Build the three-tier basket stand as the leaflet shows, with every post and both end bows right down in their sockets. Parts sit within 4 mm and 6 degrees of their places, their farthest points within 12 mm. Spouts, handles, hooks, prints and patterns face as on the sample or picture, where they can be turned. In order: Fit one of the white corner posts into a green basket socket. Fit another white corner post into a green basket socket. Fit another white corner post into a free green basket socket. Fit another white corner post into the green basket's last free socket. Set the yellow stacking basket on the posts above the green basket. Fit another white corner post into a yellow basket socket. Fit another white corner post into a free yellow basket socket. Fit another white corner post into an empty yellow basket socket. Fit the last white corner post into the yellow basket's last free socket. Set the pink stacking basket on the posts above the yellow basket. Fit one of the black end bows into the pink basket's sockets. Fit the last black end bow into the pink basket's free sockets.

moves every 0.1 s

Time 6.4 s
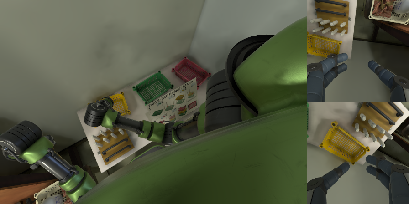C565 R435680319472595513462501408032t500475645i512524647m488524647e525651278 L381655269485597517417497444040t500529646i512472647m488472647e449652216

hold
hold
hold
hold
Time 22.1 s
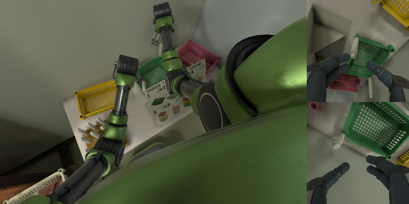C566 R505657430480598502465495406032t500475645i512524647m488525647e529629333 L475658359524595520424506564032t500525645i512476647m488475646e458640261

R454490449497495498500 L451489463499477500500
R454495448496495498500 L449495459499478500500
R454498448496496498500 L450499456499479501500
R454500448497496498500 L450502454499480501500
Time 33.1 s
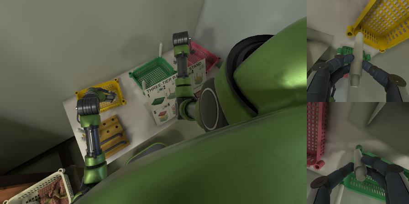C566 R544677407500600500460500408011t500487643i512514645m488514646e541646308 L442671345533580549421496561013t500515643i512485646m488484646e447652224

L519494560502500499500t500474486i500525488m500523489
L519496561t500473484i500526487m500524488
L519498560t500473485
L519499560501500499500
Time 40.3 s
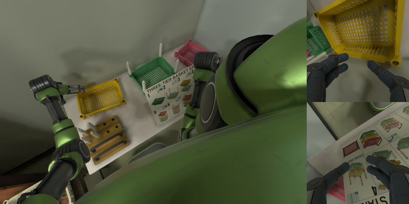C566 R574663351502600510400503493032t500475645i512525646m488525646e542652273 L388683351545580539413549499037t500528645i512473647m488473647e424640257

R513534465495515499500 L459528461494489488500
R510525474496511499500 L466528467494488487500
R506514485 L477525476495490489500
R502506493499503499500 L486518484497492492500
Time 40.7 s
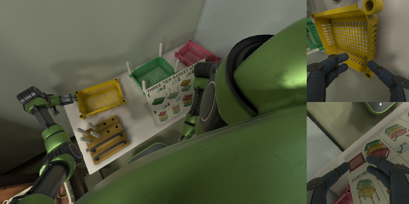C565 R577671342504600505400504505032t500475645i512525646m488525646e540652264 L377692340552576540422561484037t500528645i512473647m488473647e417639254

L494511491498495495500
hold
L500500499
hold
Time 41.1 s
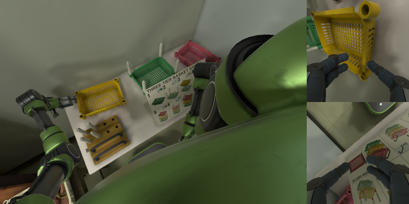C566 R577672342504600505400504506032t500475645i512525646m488525646e540652263 L375694339553575541425563481037t500528645i512473647m488473647e416638254

hold
hold
hold
L501499500
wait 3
L504510501
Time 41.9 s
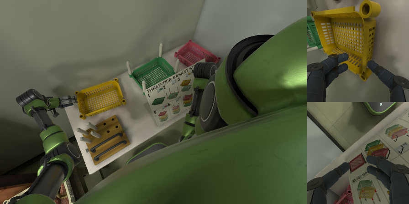C566 R577672342504600505400504506032t500475645i512525646m488525646e540652263 L375694339552575541425563481037t500528645i512473647m488473647e416638254

L507520502
L509529503500501500500
L509530503
L508528503
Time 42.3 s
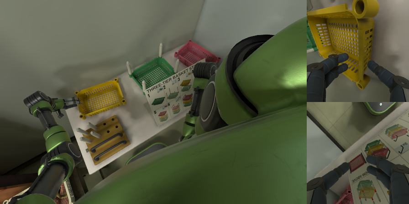C566 R577671342504600505400504506032t500475645i512525646m488525646e540652263 L378703340553575540425563481037t500528645i512473647m488473647e416638255

L508524502
L505515501
hold
hold
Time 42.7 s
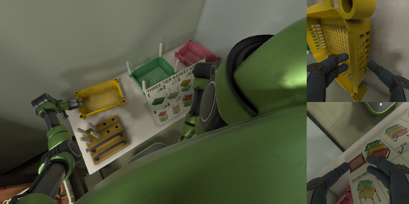C566 R577672342504600505400504506032t500475645i512525646m488525646e540652263 L380709341553575540425563481037t500528645i512473647m488473647e417637256

Lt500496500i500505500m500505500
Lt500495500i500506500
Lt500495500i500506500m500506500
Lt500495500i500506500m500506500
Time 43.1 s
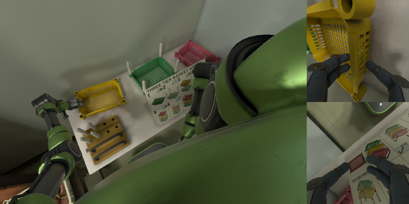C566 R577672342504600505400504506032t500475645i512525646m488525646e540652263 L380709341553575540425563481028t500523645i512478647m488478647e417638256

Lt500495500i500506500m500506500
Lt500495500i500506500m500506500
Lt500495500i500506500m500506500
Lt500495500i500506500m500506500
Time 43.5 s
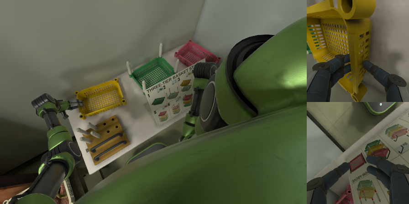C566 R577672342504600505400504506032t500475645i512525646m488525646e540652263 L380709341553575540425563481015t500517645i512485647m488485647e417638256

Lt500495500i500506500m500506500
Lt500495500i500506500m500506500
Lt500495500i500506500m500506500
Lt500495500i500506500m500506500
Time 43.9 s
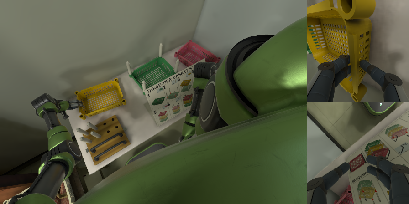C566 R577672342504600505400504506032t500475645i512525646m488525646e540652263 L380709341553575540425563481003t500512646i512492647m488492647e417638256

Lt500494497i500506497m500505497
Lt500482490i500515492m500514492
Lt500472481i500523486m500523486
Lt500470480i500525485m500524486
Lt500472482i500525485m500525486
L500494499502500497500
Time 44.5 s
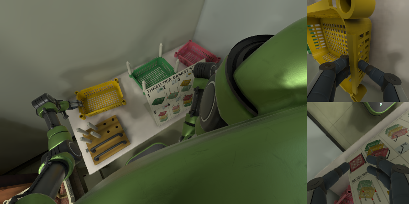C566 R577671342504600505400504506032t500475645i512525646m488525646e540652263 L380709341553575540425563481000t500508643i512494646m488494646e417638256

L500488499503500493500
L499481499505500489500
L499479499505500487500
L499480498505500488500
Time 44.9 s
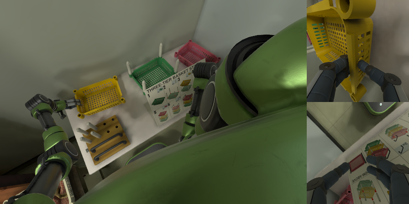C566 R577672342504600505400504506032t500475645i512525646m488525646e540651263 L380703341561566544433572485000t500508643i512494646m488493647e414637256

L499485498504500491500
L499490498t500473483m500526484
L500495499
L501498499501500498500
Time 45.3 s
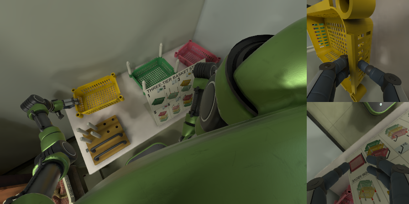C566 R577671342504600505400504506032t500475645i512525646m488525646e540651263 L380700341564562545437576486000t500508643i512494646m488493647e412636255

hold
hold
L504485498499499503500
L509470497498498506500
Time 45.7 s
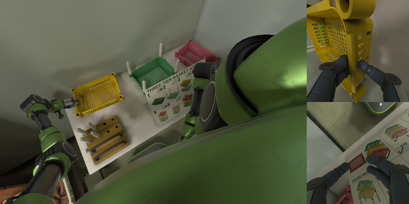C566 R577671342505600505400504506032t500475645i512525646m488525646e540651263 L380698341563563545436575486000t500508643i512494646m488493646e413636255

L518453497497497509500
L525445498497496509500
L530440502
L533440507
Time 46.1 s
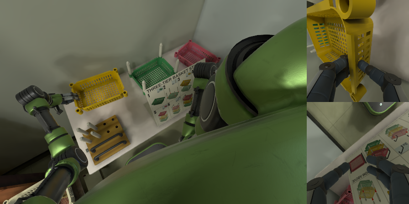C565 R577672342504600505400504506032t500475645i512525646m488525646e540652263 L388680341554570546429568480000t500508643i512494646m488493646e421642251

L535443513t500474484i500526484m500527484
L538446519500502498500
L541451524
L544457528501503498500
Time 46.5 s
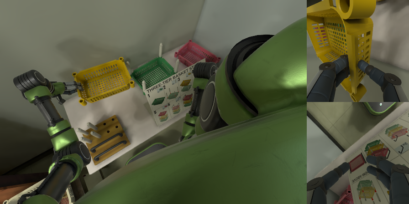C566 R577672342505600505400504506032t500475645i512525646m488525646e540651263 L402662348555570545429568481000t500508643i512494646m488493646e424641255

L549465531
L553473532
L556480533
L557486533501500499500
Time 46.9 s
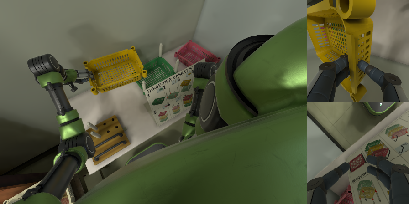C566 R577672342504600505400504506032t500475645i512525646m488525646e540651263 L420653359556570544429568482000t500508643i512494646m488493646e429638263

L559491532501499499500
L560494530500498499500
L561496528500496499500
L562497527500495499500
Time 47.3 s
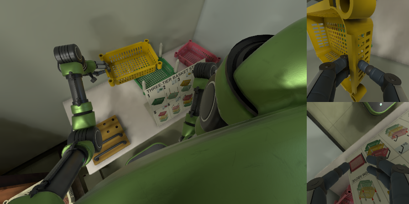C566 R577672342504600505400504506032t500475645i512525646m488525646e540651263 L441651370555570546430568480000t500508643i512494646m488493646e437635270

L562499525500494499500
L563501524501493499500
L561506522501491499500
L558510520501489499500
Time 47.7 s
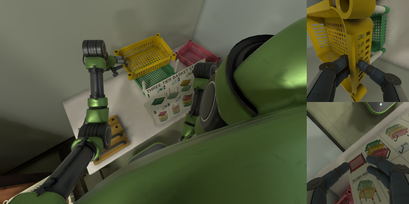C566 R577672342504600505400504506032t500475645i512525646m488525646e540651263 L463652379550570550432568473000t500508643i512494646m488493646e446632274

L547513516500489499500
L534513511500490499500t500475485m500527483
L518509505
L507503501501497499500
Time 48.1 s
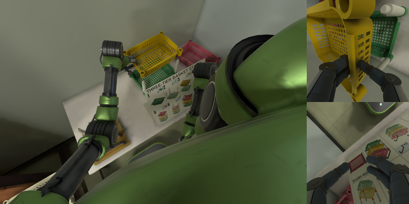C566 R577672342504600505400504506032t500475645i512525646m488525646e539651263 L474657383545571555435568466000t500508643i512494646m488493646e453631276

hold
hold
hold
L500499499501500499500
hold
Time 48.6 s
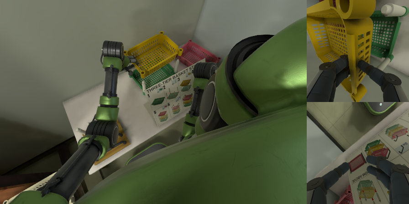C566 R577672342504600505400504506032t500475645i512525646m488525646e540651263 L474657383545570555435568466000t500508643i512494646m488493646e453631276

L500503498
L499510498t500475486i500527483
L499517498
L499521498
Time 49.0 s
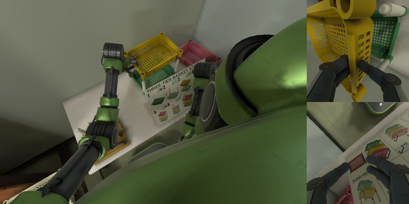C566 R577672342504600505400504506032t500475645i512525646m488525646e540651263 L474660383545570556435568466000t500508643i512494646m488493646e453631275

L500522498501499500500
L500520498
L500514498
hold
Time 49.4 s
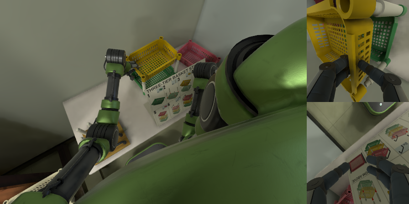C566 R577672342504600505400504506032t500475645i512525646m488525646e540651263 L474668383544570556435568465000t500508644i512494646m488493646e453633273

L500501499
hold
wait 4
L499498498
hold
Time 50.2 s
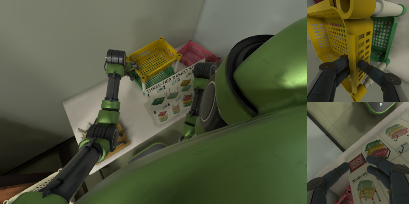C566 R577672342504600505400504506032t500475645i512525646m488525646e540651263 L474668383544570556435568466000t500508644i512494646m488493646e453633273

Lm500528482
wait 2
L499500498500501499500
L499502498
L499506499
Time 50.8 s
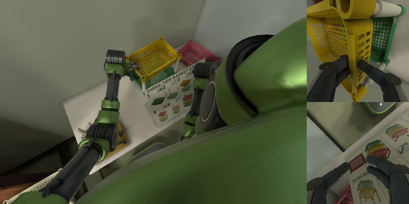C566 R577672342504600505400504506032t500475645i512525646m488525646e540651263 L474669383544570555435568466000t500508644i512494646m488493646e453633273

L499510499
L499513499
L499512498
L500509498t500476487i500527482
